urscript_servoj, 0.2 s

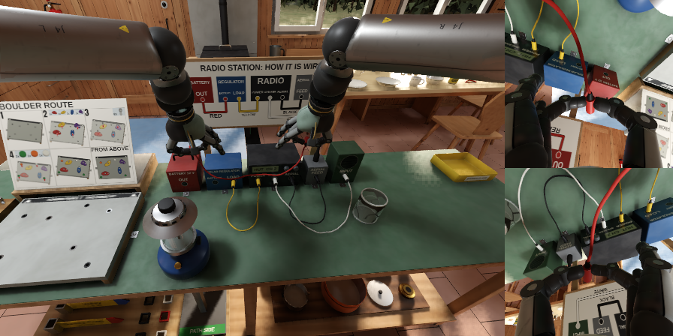R joints 127 31 -120 91 -68 13 74, 664 -211 259, 36 -1 -93, 26 96 9, 7, tips 0 -15 129, 23 77 146, 0 10 131, -23 78 145. L joints 128 17 -124 88 -63 18 85, 662 116 252, 35 1 -94, -24 97 -8, 7, tips 0 15 129, 23 -77 145, 0 -10 131, -23 -77 146. Torso joints 697. Base. Camera 141 -5 614, 77 -7 -64, -9 -100 0
servoj([2.2178, 0.5494, -2.0996, 1.5826, -1.1918, 0.2246, 1.2926]) # right
rq_move(240) # right
set_thumb([0.000, -0.015, 0.129]) # right
set_index([0.023, 0.077, 0.146]) # right
set_middle([0.000, 0.010, 0.131]) # right
set_ring([-0.023, 0.078, 0.145]) # right
servoj([2.2388, 0.2949, -2.1571, 1.5314, -1.0997, 0.3100, 1.4786]) # left
rq_move(240) # left
set_thumb([0.000, 0.015, 0.129]) # left
set_index([0.023, -0.077, 0.145]) # left
set_middle([0.000, -0.010, 0.131]) # left
set_ring([-0.023, -0.077, 0.146]) # left
set_torso([0.697])
set_base([0.000, 0.000, 0.0000])

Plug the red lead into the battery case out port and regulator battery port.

servoj([2.2177, 0.5507, -2.0998, 1.5824, -1.1912, 0.2249, 1.2913]) # right
rq_move(255) # right
set_thumb([0.000, -0.007, 0.124]) # right
set_middle([0.000, -0.002, 0.125]) # right
servoj([2.2387, 0.2931, -2.1571, 1.5302, -1.1002, 0.3105, 1.4788]) # left
rq_move(255) # left
set_thumb([0.000, 0.007, 0.124]) # left
set_index([0.023, -0.076, 0.146]) # left
set_middle([0.000, 0.002, 0.124]) # left
set_base([0.001, 0.035, -0.0001])
